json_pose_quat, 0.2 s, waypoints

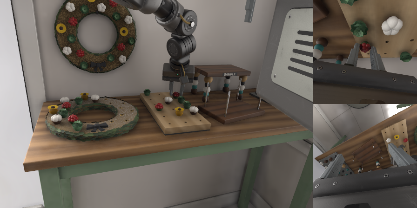R 457 -15 334, 0 0 -100, 0 100 0, 110. L 704 162 50, 42 -7 -91, 17 98 1, 27. Camera -120 323 328, 92 -10 -37, -8 -100 5
{"right": {"position": [0.457, -0.015, 0.334], "rotation": [0.000, 0.000, -1.000, 0.000], "gripper": 0.110}, "left": {"position": [0.704, 0.162, 0.050], "rotation": [0.215, 0.086, 0.973, -0.016], "gripper": 0.027}}

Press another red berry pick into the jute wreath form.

{"right": {"position": [0.457, -0.014, 0.334]}, "left": {"position": [0.705, 0.163, 0.059], "gripper": 0.018}}
